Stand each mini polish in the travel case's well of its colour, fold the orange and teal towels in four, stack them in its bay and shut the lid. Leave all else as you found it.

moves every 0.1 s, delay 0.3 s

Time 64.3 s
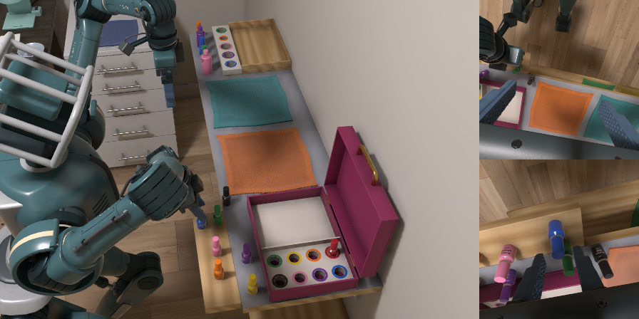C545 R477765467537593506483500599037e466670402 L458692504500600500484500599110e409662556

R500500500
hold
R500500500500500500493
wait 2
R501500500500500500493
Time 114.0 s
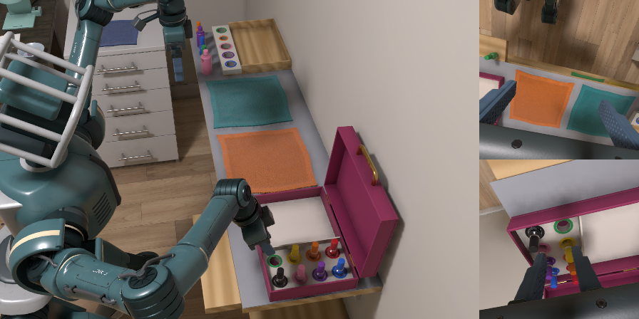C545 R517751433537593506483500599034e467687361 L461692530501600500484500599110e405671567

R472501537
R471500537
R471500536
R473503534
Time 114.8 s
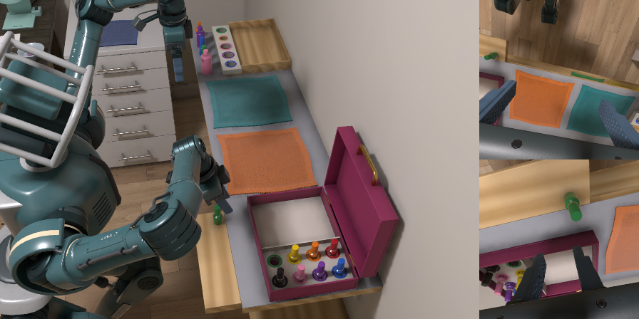C545 R492752464537593506483500599037e472678389 L461692530501600500484500599110e405671567

R500524500
R500516499
R500508500
hold
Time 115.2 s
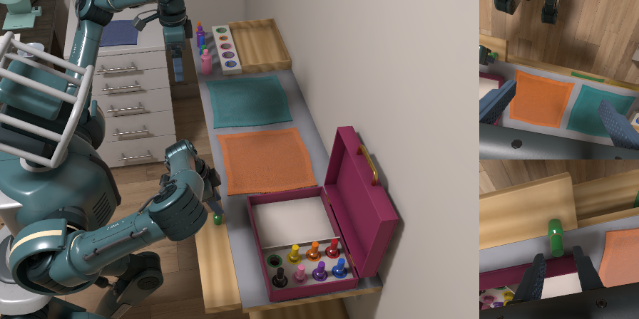C545 R488764470537593506483500599037e474681399 L461692530501600500484500599110e405671567

hold
hold
R500499500500500500493
hold
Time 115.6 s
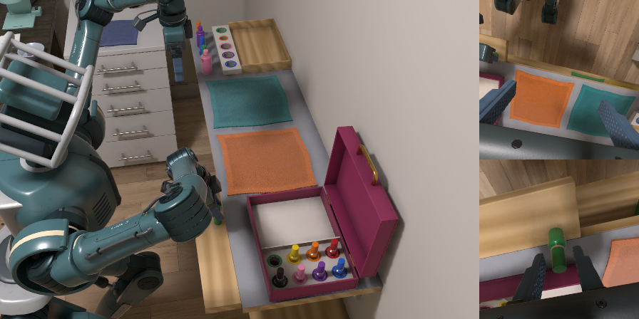C545 R488769470537593506483500599037e476683401 L461692530501600500484500599110e405671567

R500500500500500500493
hold
R500500500500500500493
hold
R500500500500500500493
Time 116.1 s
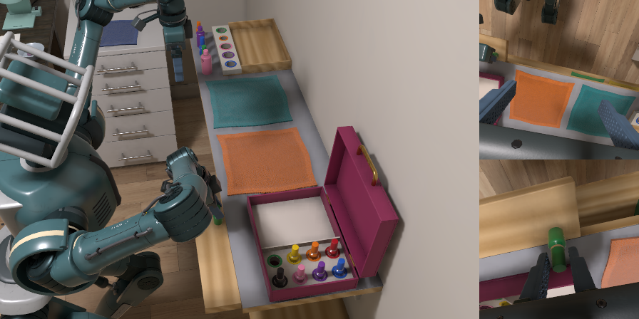C545 R487768470537593506483500599026e476683400 L461692530501600500484500599110e405671567

hold
hold
hold
R500500500500500500494
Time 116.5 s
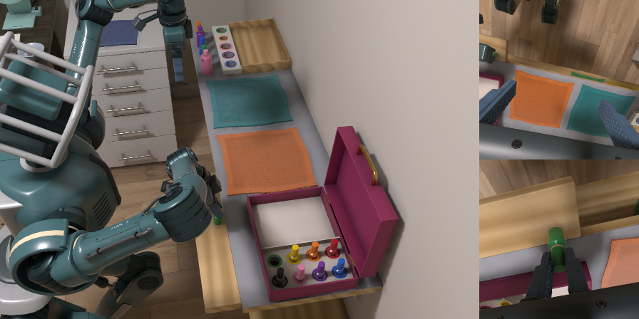C545 R488768470537593506483500599017e476683400 L461692530501600500484500599110e405671567

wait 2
R500495500
R500488500
R500480500
R501474499
R505469495
R510468490e491488481
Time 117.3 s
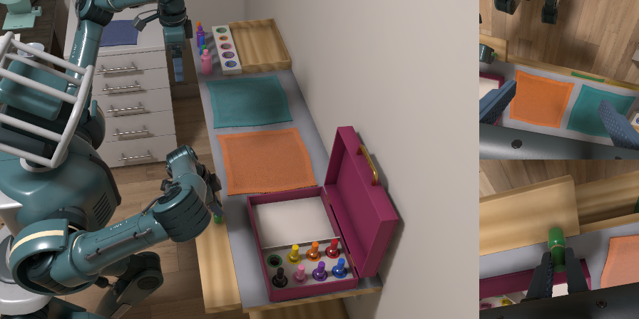C545 R488766470537593506483500599016e475682400 L461692530501600500484500599110e405671567

R519480481
R526492475
R530499471
R530500471
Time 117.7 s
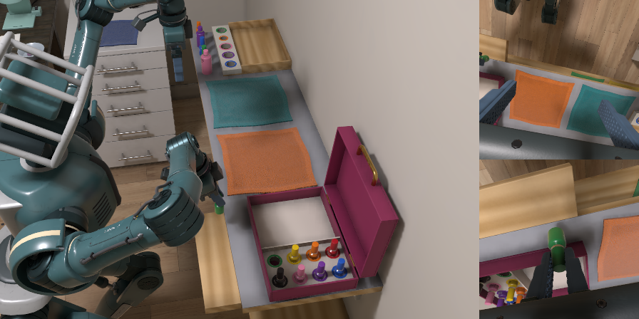C545 R490753468537593506483500599016e472677394 L461692530501600500484500599110e405671567

R530500471
R530500471e497507476
R530500471
R529500472
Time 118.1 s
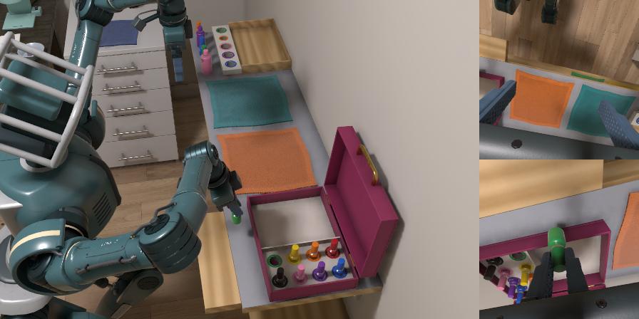C545 R502751456536593507483500599016e472681381 L461692530501600500484500599110e405671567

R529502472
R528505473
R520514481
R510521490
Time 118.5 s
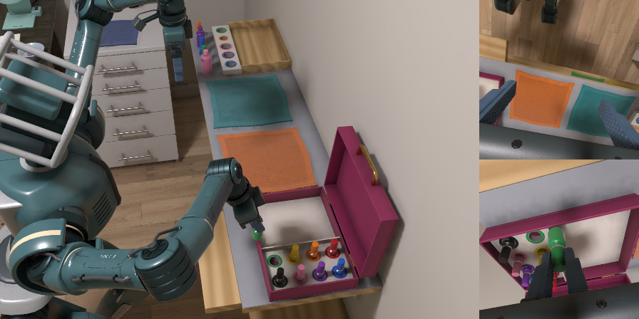C545 R515751444536593507483500599016e471685370 L461692530501600500484500599110e405671567

R504519497500500499500
R501514499
R500507500
R499502500
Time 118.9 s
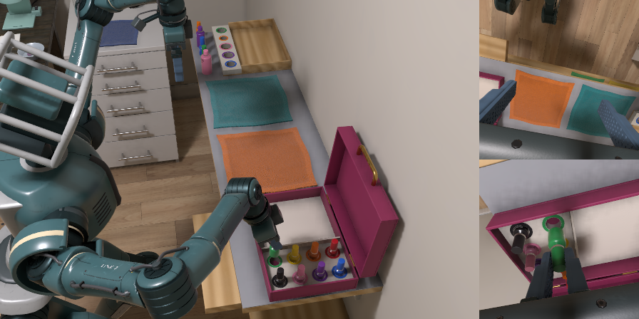C545 R524757435536593506483500599016e471690366 L461692530501600500484500599110e405671567

Re499496502
hold
hold
R501501500
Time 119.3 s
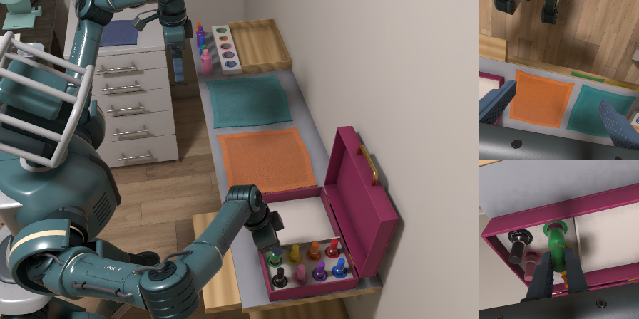C545 R524761435537593507483500599016e472692365 L461692530501600500484500599110e405671567

R501502500
R500504500
R500505500
R500506500
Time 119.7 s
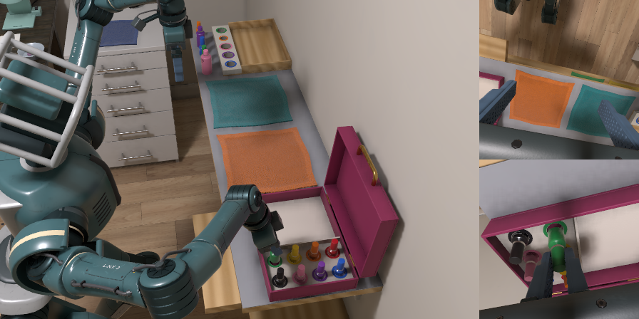C545 R524761435537593507483500599016e472691366 L461692530501600500484500599110e405671567

R500506500
R500507500
R500507500
R500506500
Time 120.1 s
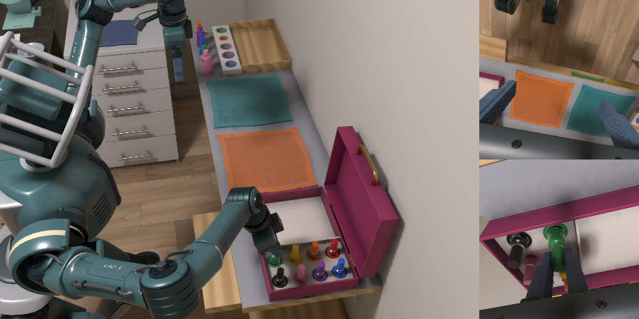C545 R524763435537593507483500599016e472692366 L461692530501600500484500599110e405671567

R500505500
R500504500
R500503500
hold
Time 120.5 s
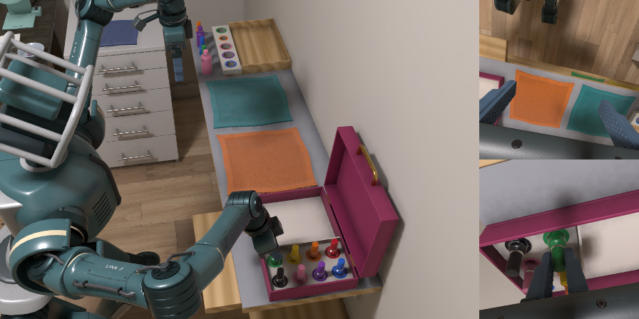C545 R524766435537593506483500599016e473693366 L461692530501600500484500599110e405671567

hold
R500501500500500500518
hold
R500501500
hold
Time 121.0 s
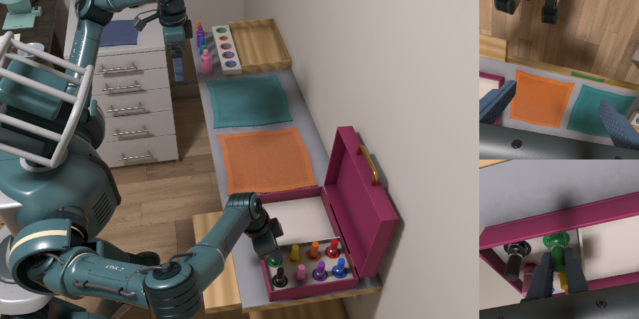C545 R524767435537593507483500599016e473693366 L461692530501600500484500599110e405671567

hold
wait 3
R500494500 L502502498500498500500
R500487500 L506505496500496500494
R500478500 L510509493500494500500
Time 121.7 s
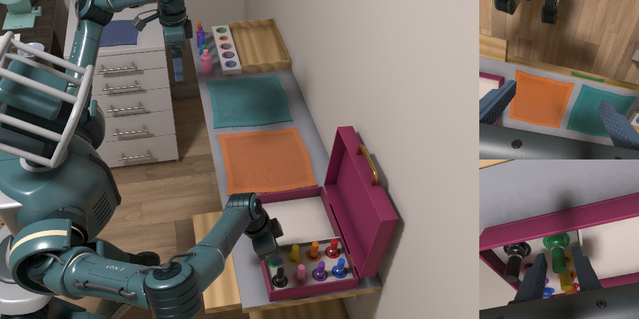C545 R524767435537593507483500599034e473693366 L461692530501600500484500599110e405671567

R500472501500501500500 L513511491500492500491
R500470503500504502500 L516514489500490500500
R500473505501507504506 L518517487500488500494e511495491
R500481505501511506500 L519518487500487500500e512494489
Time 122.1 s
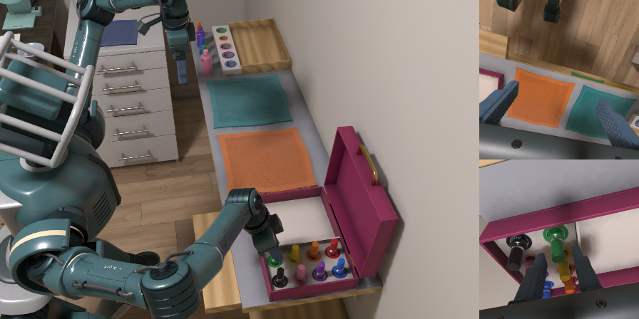C545 R524762435537593507483500599034e472692366 L464694528501600500478500598104e406670567

R500487504501514507504 L520518486500487500493
R500490505502515507500 L520517487500487500500
R500491506502516508504e502493515 L520517486500487500494
R499491506502516508500 L519517486500487500500
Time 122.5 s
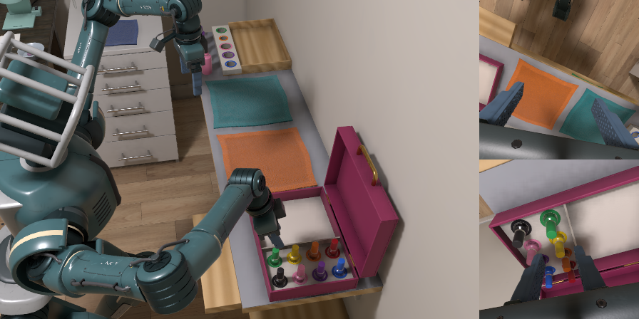C545 R524751436532594504493498600040e471687369 L471701523500600500462500592092e411668563

R500490506502515508504 L519518487500488500494
R500490507502515508500 L520518486500488499500
R500491507502515508504 L520518486500487499494
R500490507502516507500 L519517487499487500500e515498485
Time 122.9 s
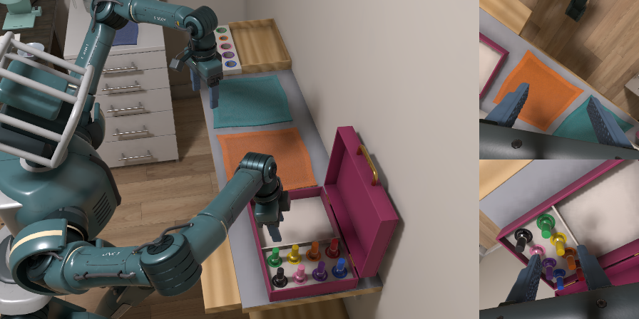C545 R524746439522598500518496598048e473685375 L480709517499600501444499583079e419667558

R500491507501515507503 L519517487499487500495
R499492506501513507500 L517515488500489499500
R500493505501511506500 L514513490500491499500
R500495504501508504500 L510509493500493500500
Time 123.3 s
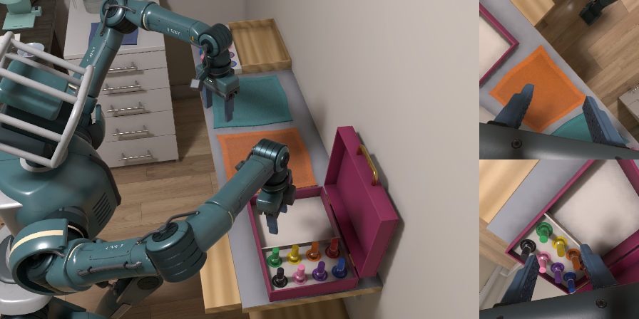C545 R524743441511599499538496593056e474684381 L487716511500600500431499572067e426667552

R500497503501505502500 L507506495500496500500
R500498501501503501500 L504503498500498500500
hold
hold
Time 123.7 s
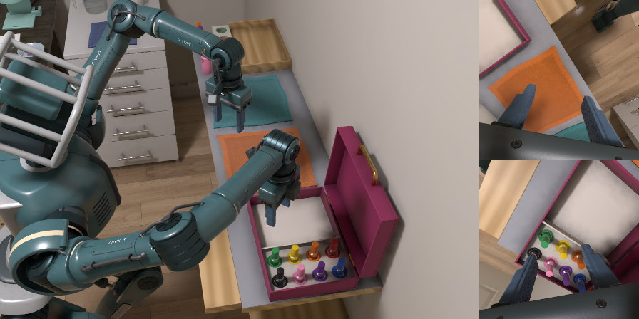C545 R524739444501600500556500583059e475684386 L495723506500600500420500559062e431667547

hold
B500501500
B500504500
L500500500 B500510500
B500515500
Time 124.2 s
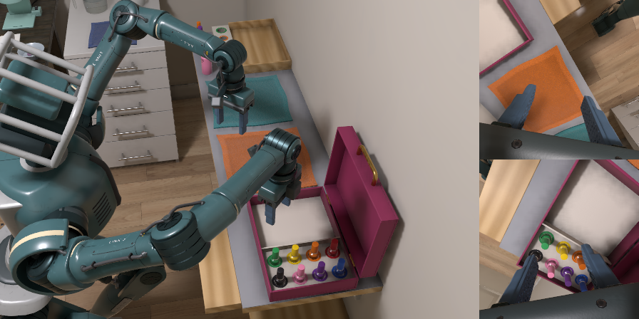C545 R524738444500600500558500582059e476684387 L496723506500600500418500558062e432668546

B500520500
B500525500
B500528500
B500531500
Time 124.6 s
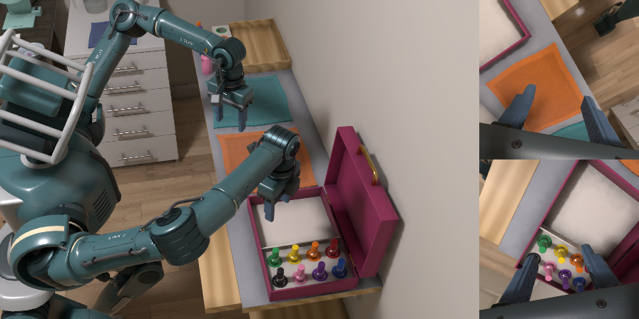C545 R523738448500600500558500582059e475684390 L495723509500600500418500558062e432668550

B500534500
B500535499
B500536499
B500536500
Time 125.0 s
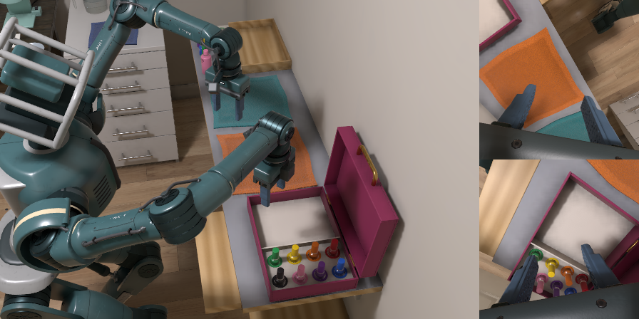C545 R521738460500600500558500582059e473684402 L493723521500600500418500558062e430668562

B500536500
B500534500
B500531500
B500529500
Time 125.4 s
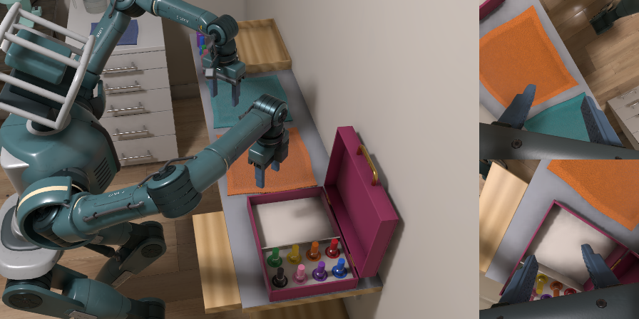C545 R519738473500600500558500581059e470684417 L491723534500600500419500558062e427668577

B500526500
B500521500
B500517500
B500512500
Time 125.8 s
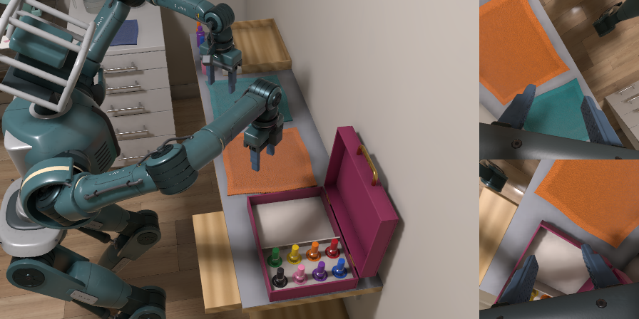C545 R516738489500600500558500581059e468684431 L488723551500600500419500558062e425668591

B500507500
hold
hold
hold
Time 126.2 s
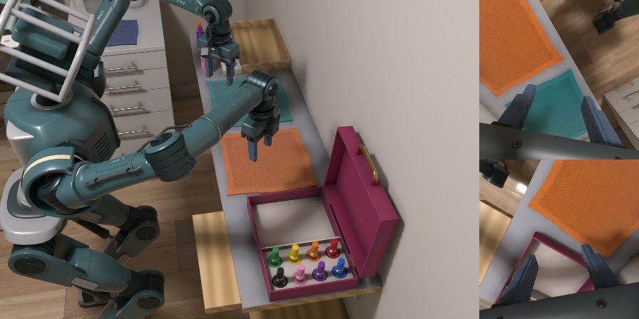C545 R515738497500600500558500581059e466684439 L487723558500600500419500558062e423668599

hold
R501502501500502500500 L503504500500498500500
R503506501500504500500 L507509500500495500500e507506500
R505510501500507500500 L512515500500492500500e511509499
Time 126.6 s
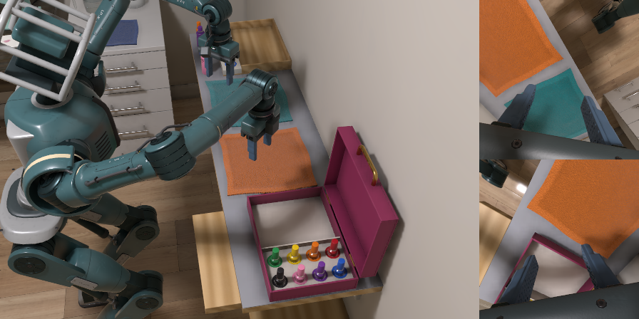C545 R515738497500600500558500581059e466684440 L487723559500600500419500558062e423668599

R506513502500510500503 L516521499500490500500
R507516502500513500500 L520526498500487500500e519516496
R508519503500514500500 L523530499500485500500e522519496
R509520503500515500500 L525532499500484500500
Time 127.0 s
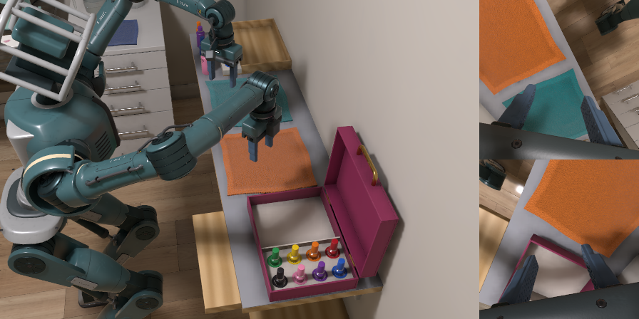C545 R516741498500600500563500578059e467685440 L490727559500600500415500552062e426670599

R509519503500515500500 L525532499500484499500
R508519502500515500500 L524532498500484499500e520521490
R508518503500515500503 L524531499500484500503e520525491
R507518503500515500500 L521528499500484500500e517522491
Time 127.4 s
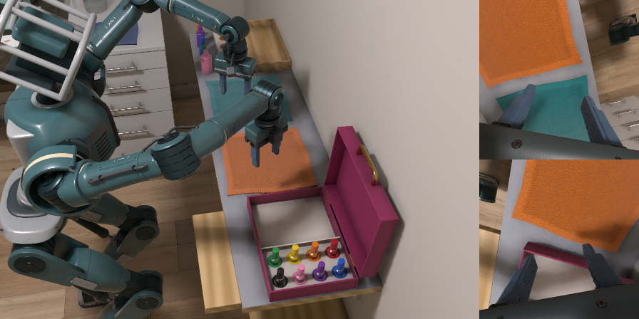C545 R519748499500600500578500563062e469688443 L499740558499600500405499533062e435677596

R506518502500515500500 L517527499501485499500e515521493
R505523502500514500500 L515531499501487499500e514524496
R506528502500513500500 L514536498500489500500
R506531502501511500500 L510535498500490500500
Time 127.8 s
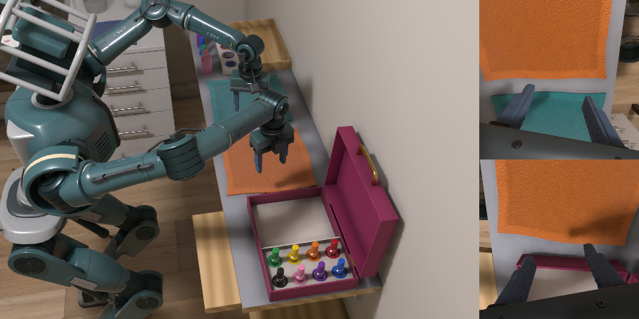C545 R523757500500600500590500543065e471692446 L510753557499600499400499508065e444687592

R503528502501510500500 L506530498500492499500
R501520501500508500500 L504521499500494499500
R501513500500505500500 L502514500500496500500
R501507500 L501507500500498500500
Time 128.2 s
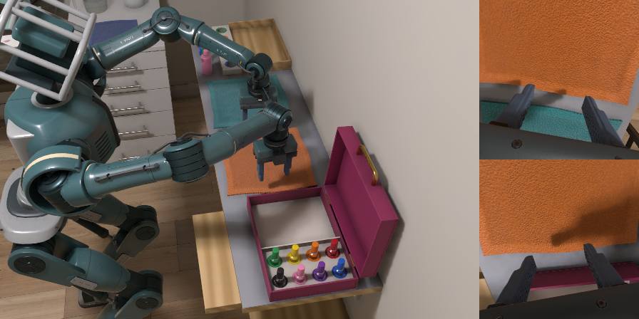C545 R525768501500600500597500525065e473698449 L515768557499600500400499490065e449697589

R500502500
hold
hold
R499503500 L500502500
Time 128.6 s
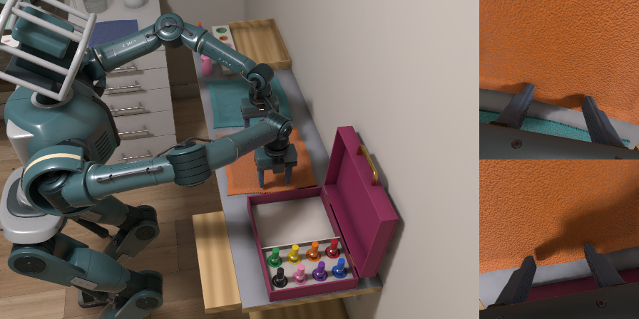C545 R526775501500600500599500517065e474701450 L516774556500600500401500484065e451701588

R498505500 L499504500
R498507499 L499505500
R499506500 L500505500
R499505500 L500505500
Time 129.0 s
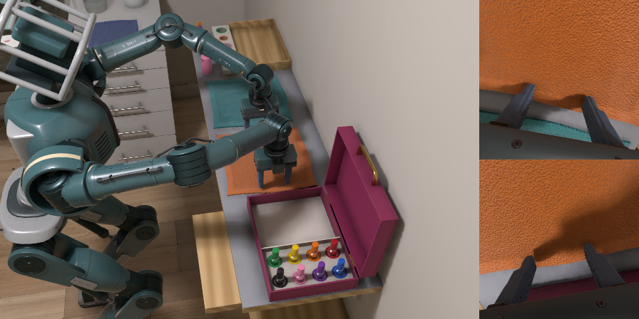C545 R525776501500600500599500517065e474701449 L516775556500600500401500484065e451701588

R500504500 L500504500500500500497
R500504500500500500497 L500503500e500505503
Le500507504
L500504500
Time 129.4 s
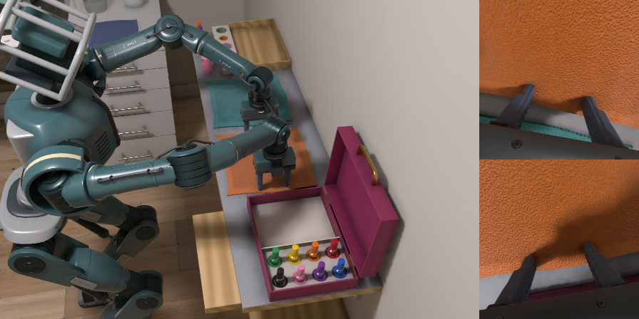C545 R525778501500600500599500517065e474702449 L516777556500600500401500484064e451702588

hold
hold
hold
hold
